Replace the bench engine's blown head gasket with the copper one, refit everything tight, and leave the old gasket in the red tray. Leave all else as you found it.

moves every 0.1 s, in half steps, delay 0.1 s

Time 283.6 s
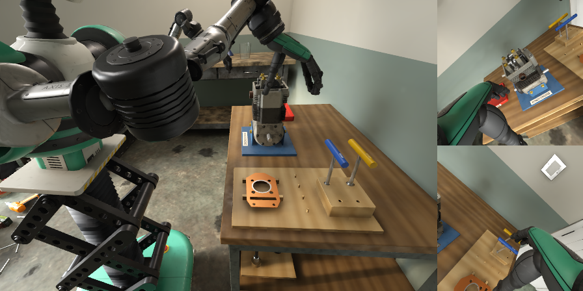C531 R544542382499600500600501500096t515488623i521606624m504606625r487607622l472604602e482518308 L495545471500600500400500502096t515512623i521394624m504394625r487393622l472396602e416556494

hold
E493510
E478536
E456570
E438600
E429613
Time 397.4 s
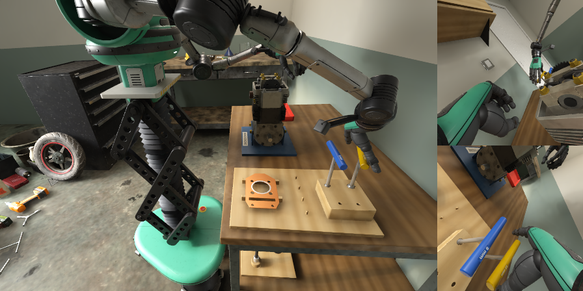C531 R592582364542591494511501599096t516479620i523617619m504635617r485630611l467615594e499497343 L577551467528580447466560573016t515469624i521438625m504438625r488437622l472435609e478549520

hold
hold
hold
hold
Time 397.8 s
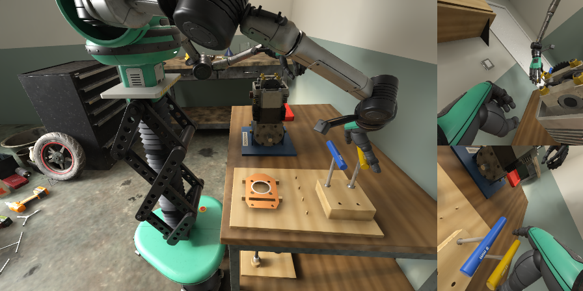C531 R592582364542591494511501599096t516479620i523617619m504635617r485630611l467615594e499497343 L577551467528580447466560573016t515469624i521438625m504438625r488437622l472435609e478549520

hold
hold
hold
hold
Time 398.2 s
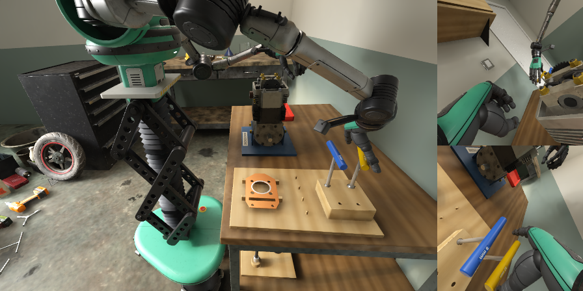C531 R592582364542591494511501599096t516479620i523617619m504635617r485630611l467615594e499497343 L577551467528580447466560573016t515469624i521438625m504438625r488437622l472435609e478549520

hold
hold
hold
hold
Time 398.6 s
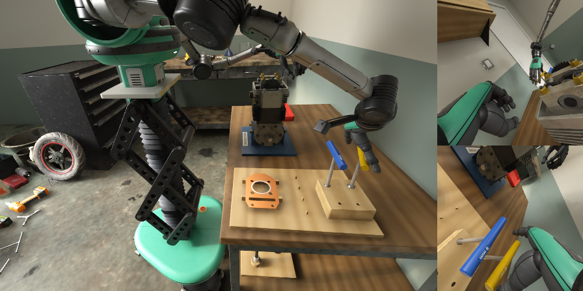C531 R592582364542591494511501599096t516479620i523617619m504635617r485630611l467615594e499497343 L577551467528580447466560573016t515469624i521438625m504438625r488437622l472435609e478549520

hold
R498482498500508500500
R494468499498516500500
R488474495498530500500e477454464
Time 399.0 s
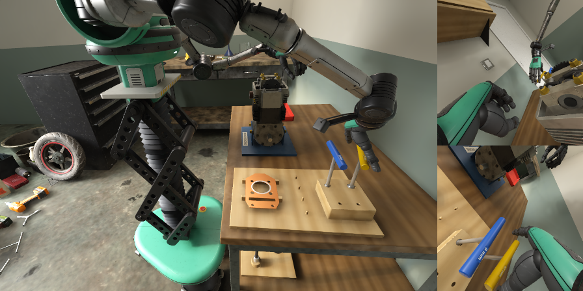C531 R592579364541591492516502599096t516479620i523617619m504635617r485630611l467615594e498493340 L577551467527580447466560573016t515469624i521438625m504438625r488437622l472435609e478549520

R484498495498540500500e477470468
R493516495500532500500
R506522495
R508518497
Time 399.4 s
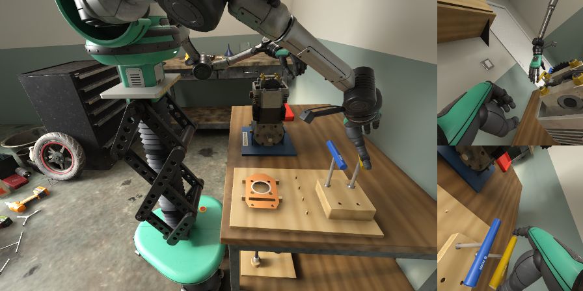C531 R590579363538591483535502594096t516479620i523617619m504635617r485630611l467615594e495490336 L576551467528580447466560573016t515469624i521438625m504438625r488437622l472435609e478549520

hold
R500500500
hold
hold
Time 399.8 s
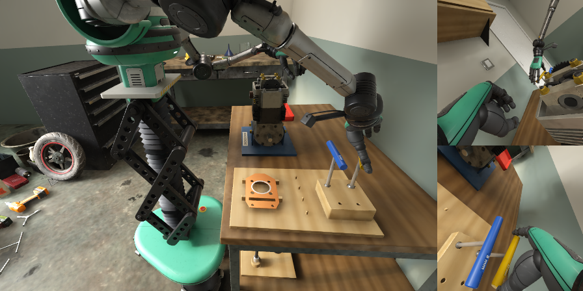C531 R591581362538591483535502594096t516479620i523617619m504635617r485630611l467615594e496492337 L577551467528580447466560573016t515469624i521438625m504438625r488437622l472435609e478549520

R500500498498504500500
R502500498498508502500
R502500500498508502500
hold
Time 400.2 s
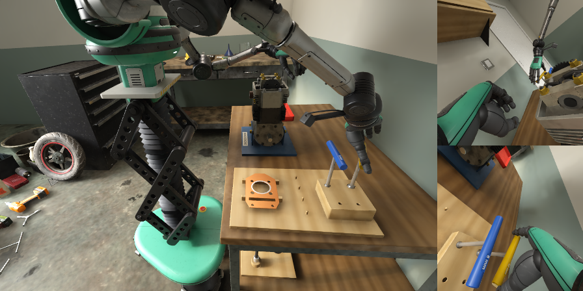C531 R591582362537591481539504592096t516479620i523617619m504635617r485630611l467615594e497491338 L577551467528580447466560573016t515469624i521438625m504438625r488437622l472435609e478549520

hold
hold
Rt499506503m500490504
Rt499520505m500481509
R500498500t499522504m500480508
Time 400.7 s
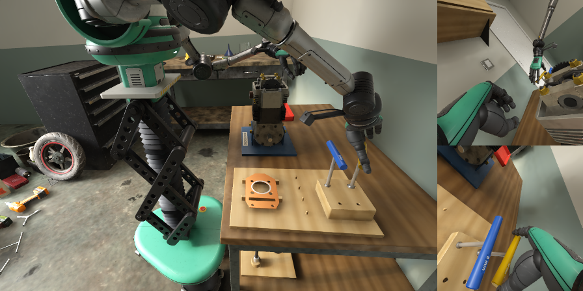C531 R591582362537591481539504592096t516480620i523617619m504632618r485630611l467615594e497490338 L577551467528580447466560573016t515469624i521438625m504438625r488437622l472435609e478549520

Rt500520502m500484505
Rt499514500m500479506
Rt500513501
Rm501480506
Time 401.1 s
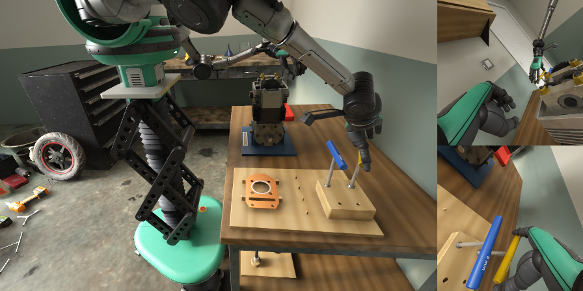C531 R591582362537591481539504592096t516492622i523617619m503621623r485630611l467615594e497491338 L577551467527580447466560573016t515469624i521438625m504438625r488437622l472435609e478549520

Rt501512502
Rt502513502m502482505
Rt503513502m502483505
hold
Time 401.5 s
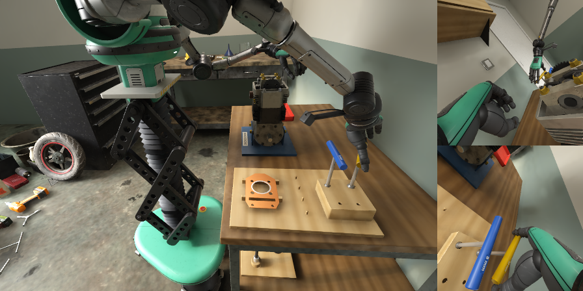C531 R591582362537591481539504592096t521491621i523617619m503620624r485630611l467615594e497491338 L577551467528580447466560573016t515469624i521438625m504438625r488437622l472435609e478549520

hold
R498500498500500498500
R496498498
R496494498
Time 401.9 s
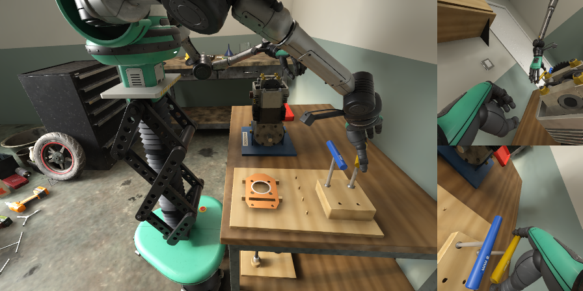C531 R591581362537591481539503592096t523491621i523617619m503619624r485630611l467615594e496491338 L577551467527580447466560573016t515469624i521438625m504438625r488437622l472435609e478549520

R498488500500500500500
R500476500
R500466500
R500452500e489476487
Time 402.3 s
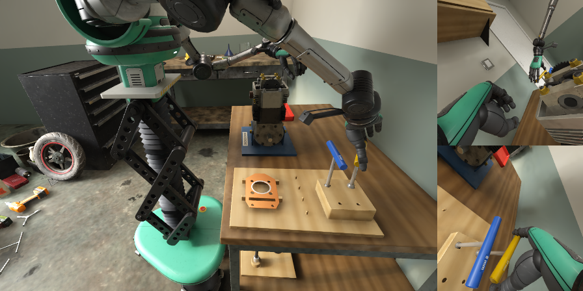C531 R591580362538591481539503592096t523491621i523617619m503619624r485630611l467615594e496489337 L577551467527580447466559573016t515469624i521438625m504438625r488437622l472435609e478549520

R498440500e484476481
R498432500e480472480
R498430504e485468485
R498430522500504500500e487464491
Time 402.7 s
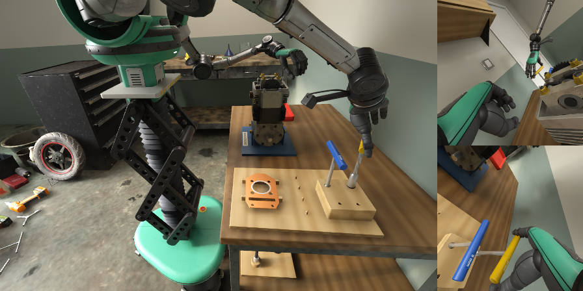C531 R591567362538591481539503592096t523491621i523617619m503619624r485630611l467615594e492483333 L577551467528580447466560573016t515469624i521438625m504438625r488437622l472435609e478549520

R498422546500510500500e492452499
R496416565500514500500e494446505
R492410571502514500500e495438510
R491402573502514500500e495440512
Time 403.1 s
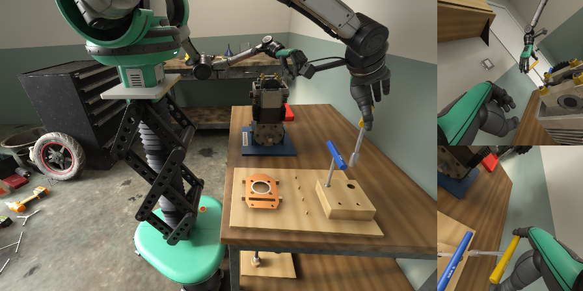C531 R590552371536590478545503589096t523490621i523617619m504619624r485630611l467615594e490472333 L577551467527580447466559573016t515469624i521438625m504438625r488437622l472435609e478549520

R484408572502514500500e495446514
R474414573500506500500e489454509
R460422574500494500500e484456505
R445430575500482502500e480464498
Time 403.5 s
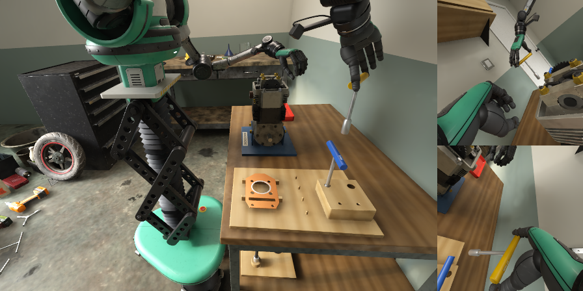C531 R586534385536590476551503586096t523490621i523617619m503619624r485630611l467615594e488462335 L577552467527580447466560573016t515469624i521438625m504438625r488437622l472435609e478549520

R436436574502476502500e475470492
R430440573502472500500
R430442573500472500500
R430440575500472502500
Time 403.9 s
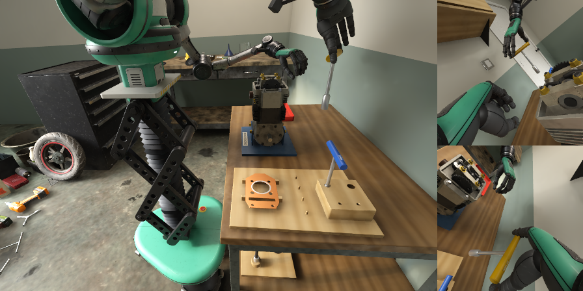C531 R573522400539590482536503593096t523490621i523617619m504619624r485630611l467615594e484456334 L577551467527580447466560573016t515469624i521438625m504438625r488437622l472435609e478549520

R432440574500472502500
R432442574502472502500
R433444576502472500500
R435456584500474502500
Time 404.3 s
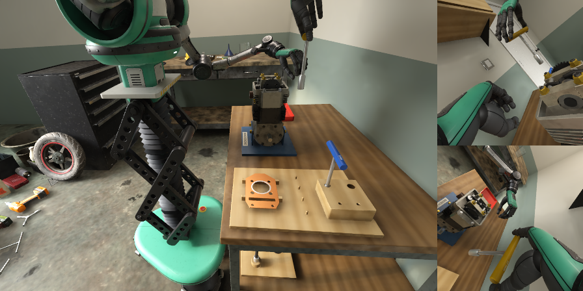C531 R562512413541590489519503598096t523490621i523617619m504619624r485630611l467615594e482454334 L577551467527580447466560573016t515469624i521438625m504438625r488437622l472435609e478549520

R440468592500478502500
R447484601500482502500e518462549
R451496605502486500500e519460559
R457502598500488500500e522466560
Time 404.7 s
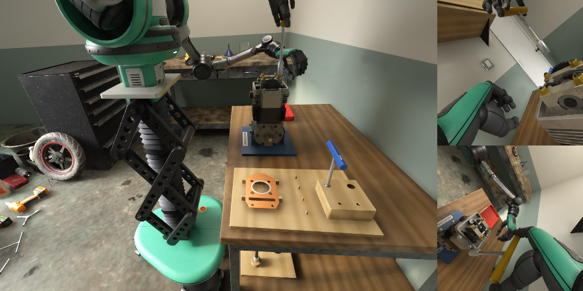C531 R548505433542591496503503600096t523490621i523617619m504619624r485630611l467615594e485446343 L577551467528580447466559573016t515469624i521438625m504438625r488437622l472435609e478549520

R462506586500488500500e521476554
R475512554502492500500e515486537
R486522525502496500500e512498519
R496520504
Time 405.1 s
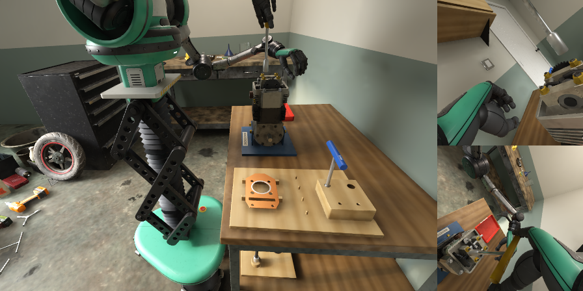C531 R542507448542591498496504600096t523490621i523617619m504619624r485630611l467615594e488443352 L577551468528580447466560573016t515469624i521438625m504438625r488437622l472435609e478549520

hold
hold
hold
hold
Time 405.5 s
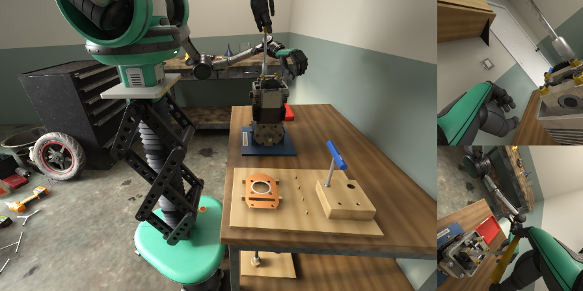C531 R542509448542591499496503600096t523490621i523617619m504619624r485630611l467615594e489443352 L577551467527580447466559573016t515469624i521438625m504438625r488437622l472435609e478549520

R500500502502496502500
R504502500502492504500
R504504500
R502504500
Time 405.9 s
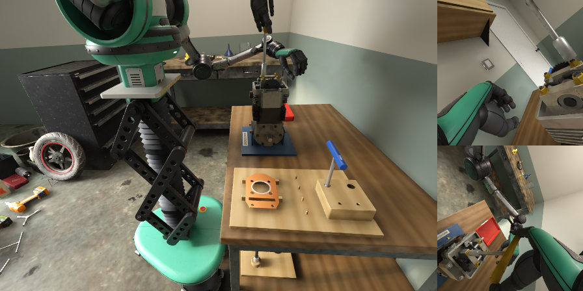C531 R542510449541591501493502600096t523490621i523617619m504619624r485630611l467615594e490445351 L576551468528580447466560573016t515469624i521438625m504438625r488437622l472435609e478549520

R498502502
R498502500
hold
hold
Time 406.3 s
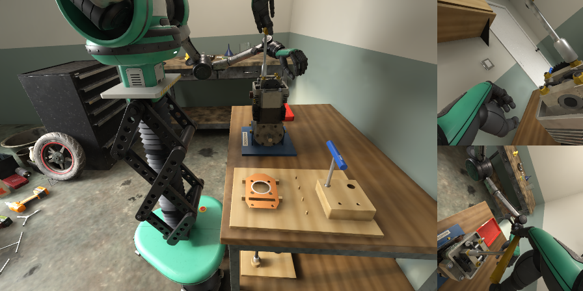C531 R542511449541591501492502600096t523490621i523617619m504619624r485630611l467615594e491446351 L577551468528580447466560573016t515469624i521438625m504438625r488437622l472435609e478549520

hold
hold
R500498500
R500500500
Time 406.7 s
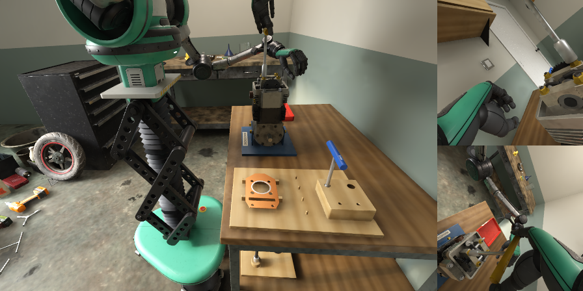C531 R542511449541591501492502600096t523490621i523617619m504619624r485630611l467615594e491446351 L577551467527580447466560573016t515469624i521438625m504438625r488437622l472435609e478549520

R500502500
R500504498
R500504498
hold
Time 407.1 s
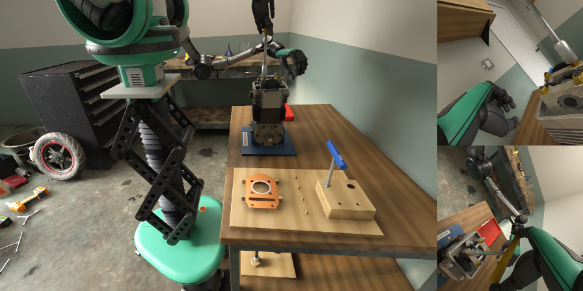C531 R542511449541591501492502600096t523491621i523617619m503619624r485630611l467615594e491446351 L577551467528580447466560573016t515469624i521438625m504438625r488437622l472435609e478549520

R498502500
hold
hold
hold
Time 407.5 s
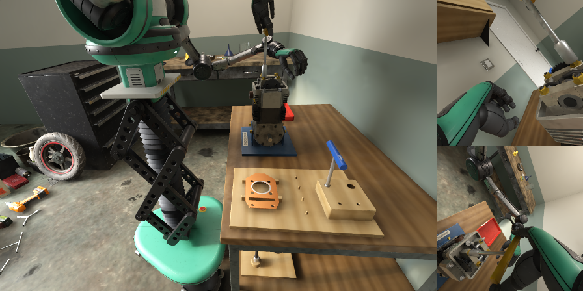C531 R542511449541591501492502600096t522491621i523617619m503619624r485630611l467615594e491446351 L577551467528580447466560573016t515469624i521438625m504438625r488437622l472435609e478549520

R500496500
R500492500
R500492500
hold
hold
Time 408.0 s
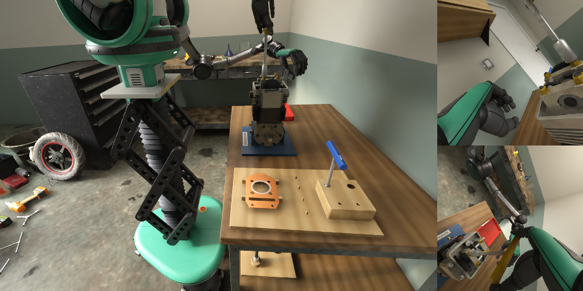C531 R542511449541591501492502600096t523490621i523617619m503619624r485630611l467615594e491446351 L577551467528580447466560573016t515469624i521438625m504438625r488437622l472435609e478549520

R498500498
hold
R500504500
R500504500
R500504500
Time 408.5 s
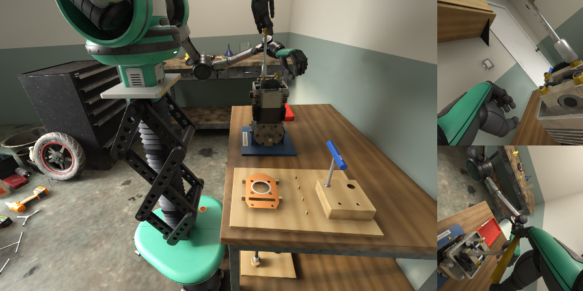C531 R542511449541591501492502600096t523490621i523617619m503619624r485630611l467615594e491446350 L577551467528580447466560573016t515469624i521438625m504438625r488437622l472435609e478549520

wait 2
R500498500
R500492500
R498492500
hold
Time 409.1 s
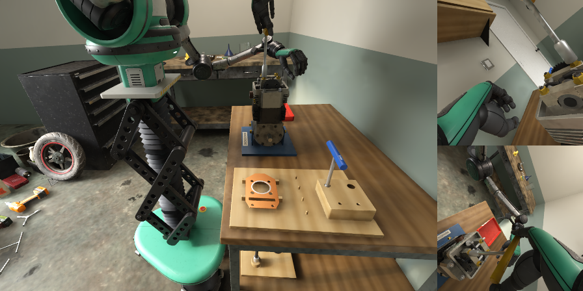C531 R542511449541591501492502600096t523490621i523617619m503619624r485630611l467615594e491446350 L577551467527580447466560573016t515469624i521438625m504438625r488437622l472435609e478549520

hold
R500500500
R500502500
R500504500
